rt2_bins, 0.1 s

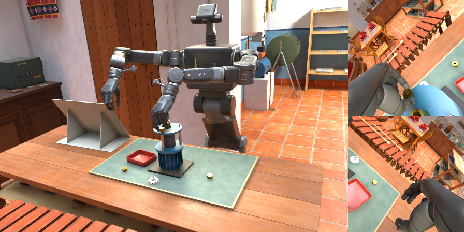R 535 -308 1115, 0 0 -100, 99 15 0, 41, tips 15 19 124, 24 75 126, 6 74 125, -10 40 66, -22 39 59. L 615 0 1072, 0 0 -100, -98 18 0, 9, tips 15 -30 124, 15 -63 125, 7 -44 65, -10 -41 58, -22 -41 53. Base. Camera 1572 614 1519, -82 -47 -33, -47 88 -7

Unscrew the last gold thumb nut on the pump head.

0 128 128 128 128 128 128 146 128 128 128 128 128 128 128 128 128 128 128 128 128 128 128 128 128 128 127 128 170 255 128 128 128 128 128 128 128 128 128 128 128 128 128 128 128 128 128 128
